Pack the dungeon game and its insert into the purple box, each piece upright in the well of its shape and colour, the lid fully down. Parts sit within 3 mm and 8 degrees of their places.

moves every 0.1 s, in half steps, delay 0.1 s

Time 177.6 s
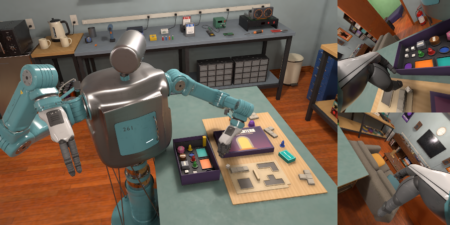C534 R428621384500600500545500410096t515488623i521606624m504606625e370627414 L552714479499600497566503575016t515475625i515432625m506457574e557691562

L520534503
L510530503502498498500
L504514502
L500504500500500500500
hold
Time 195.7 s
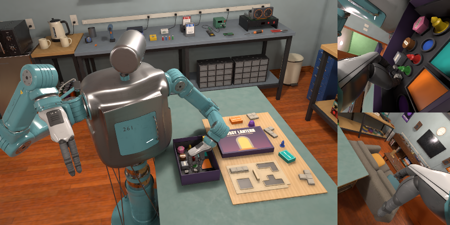C534 R428621384500600500545500410096t515488623i521606624m504606625e370627414 L518733476496594465599509513003t516466624i516440625m507455562e543705561

L496506500493500490500
L498506500498500496500
hold
hold
L498486500
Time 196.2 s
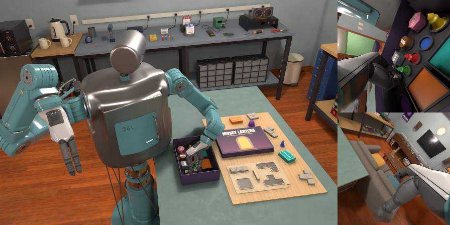C534 R428621384500600500545500410096t515488623i521606624m504606625e370627414 L517733477503591459599503513004t516467624i516441625m507455562e541705564

L498468500
L502458498506500508500
L504454498513500517500
L506450496518500525500e523496458
L506446494520502527500e523496454
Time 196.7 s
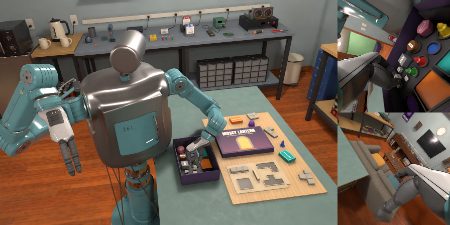C534 R428621384500600500545500410096t515488623i521606624m504606625e370627414 L517726477498593464599508513004t516466624i516440625m507455562e545703560

L504450496518502525500e521494459
L502460498515500519500e516494469
L502478500509500511500
hold
hold
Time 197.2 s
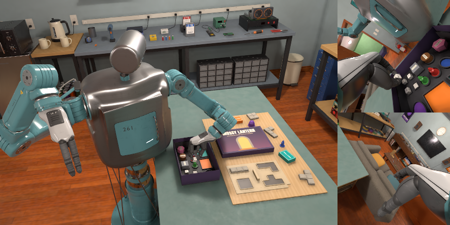C534 R428621384500600500545500410096t515488623i521606624m504606625e370627414 L517715476480595477596524515004t516466624i516440625m507455562e550702552

hold
L500526498
L502550498
L502558500500498500500
L502554500
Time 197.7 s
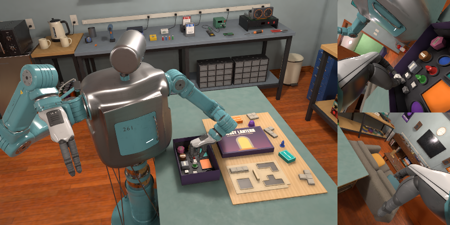C534 R428621384500600500545500410096t515488623i521606624m504606625e370627414 L518720476479595477596525514004t516466624i516440625m507455562e548703553

L500550500
L500544498
L500532498
L500518500
L504506498
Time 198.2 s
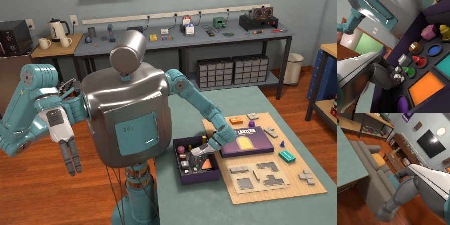C534 R428621384500600500545500410096t515488623i521606624m504606625e370627414 L518732476479595477596525515004t516466624i516440625m507455562e545706555

L506504496500500498500
L504506496496500492500
L500506500491500487500
L494504504487500483500
L494504506487500483500
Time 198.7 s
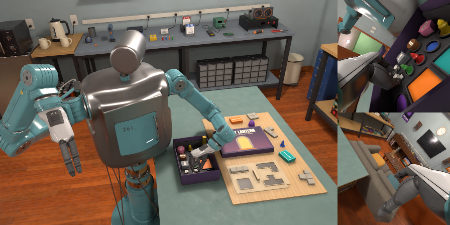C534 R428621384500600500545500410096t515488623i521606624m504606625e370627414 L518733475484595474597520514003t515465624i516440625m507455562e544706556

L494506504487500483500
L494506504487500483500
L494506504487500483500
L494504504489500485500
L498502502493500490500
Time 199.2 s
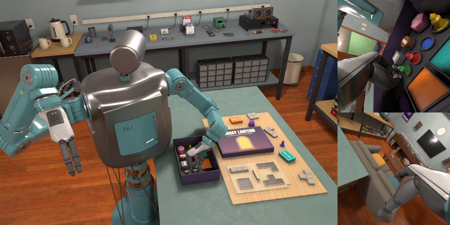C534 R428621384500600500545500410096t515488623i521606624m504606625e370627414 L517734476499593462599506513003t515465624i516440625m507455562e542705563

hold
L500502500
hold
hold
L500500500
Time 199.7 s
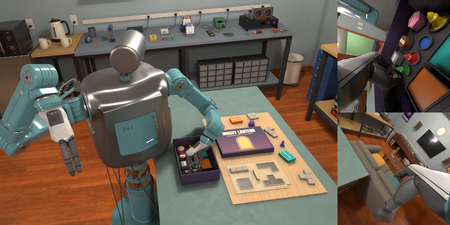C534 R428621384500600500545500410096t515488623i521606624m504606625e370627414 L517734477503591459599502513003t515465624i516440625m507455562e542705564

hold
hold
hold
Lt501493498i501507498
L500502498t500499500i500501500
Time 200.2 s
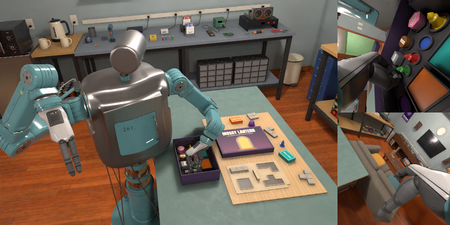C534 R428621384500600500545500410096t515488623i521606624m504606625e370627414 L517734477503591459599502513003t515465624i516440625m507455562e542705564

L500504498t500501500i500499500
Lt500501500i500499500
Lt500502500i500498500
Lt500502500i500498500
Lt500503500i500497500
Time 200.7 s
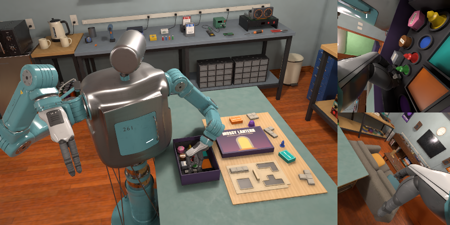C534 R428621384500600500545500410096t515488623i521606624m504606625e370627414 L517734476503591460599502513007t515468624i515437625m507455562e542705564

Lt500503500m500500502
Lt500503500i500498500m500501505
Lm500501506
Lt500502500m499501507
hold
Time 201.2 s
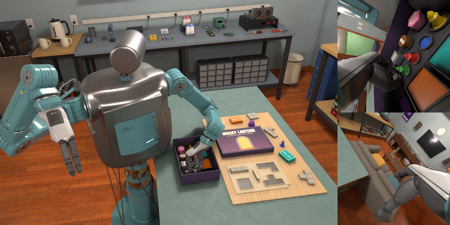C534 R428621384500600500545500410096t515488623i521606624m504606625e370627414 L517734476503591460599502513012t515472624i515434625m507456567e542705564

Lm500500505
Lm500500502
L500498500m500500502
L500494500
L500482500
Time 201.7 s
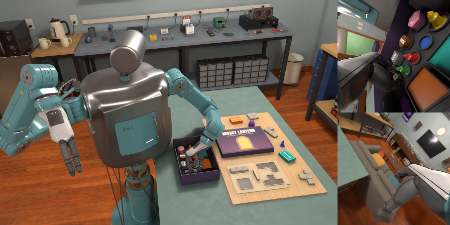C534 R428621384500600500545500410096t515488623i521606624m504606625e370627414 L517734476503591460599502513013t515473624i516434625m506457573e542705564

L500460500m500500501
L502438500
L502422500
L500420500
L500430500e526488472
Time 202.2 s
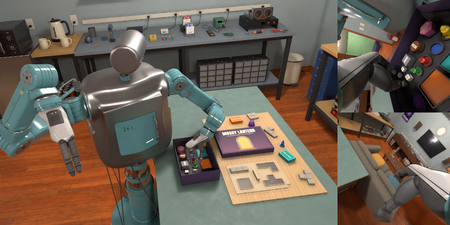C534 R428621384500600500545500410096t515488623i521606624m504606625e370627414 L517720476503591459599502513013t515473624i516434625m506457574e547702561

L500448500
L500474500
L500492500
hold
hold
L500526498500498500500
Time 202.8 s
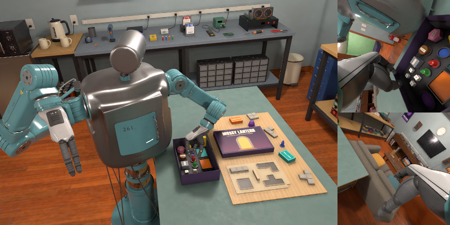C534 R428621384500600500545500410096t515488623i521606624m504606625e370627414 L517711477503591460599502513013t515473624i516434625m506457574e551700556

L498550496500496498500
L496562498500496496500
L498562498
L498558500500498498500
L500554502e473514518
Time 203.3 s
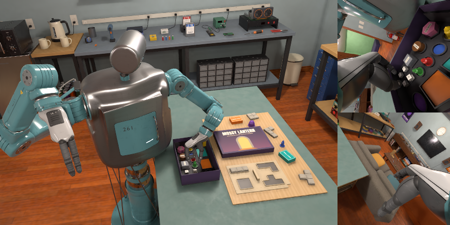C534 R428621384500600500545500410096t515488623i521606624m504606625e370627414 L517722476506591460599501515013t515473624i516434625m506457574e546702561

L500550502
L500544500
L500526500
hold
hold
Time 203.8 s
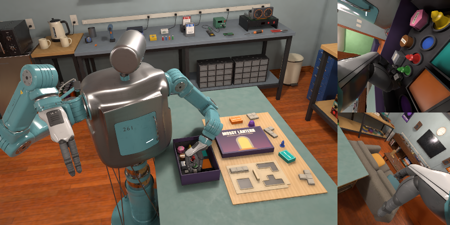C534 R428621384500600500545500410096t515488623i521606624m504606625e370627414 L517734476506591460599500516013t515473624i516434625m506457574e541705564

Lt500499501i499503500
Lt500496500i500505500
Li500505500
Lt500495500i501506500
Lt500496500
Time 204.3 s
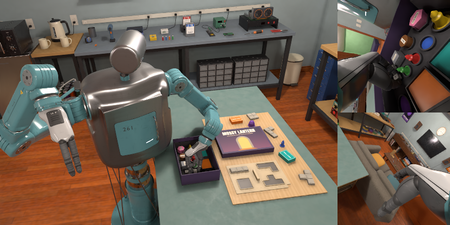C534 R428621384500600500545500410096t515488623i521606624m504606625e370627414 L517734476506591460599500516007t515470624i515438626m506457574e541705564

Lt500496500i500501500
Lt501496499i501506498m500500499
Lt501490497i502512496m500500497
Lt502486495i503516494
Lm500500497
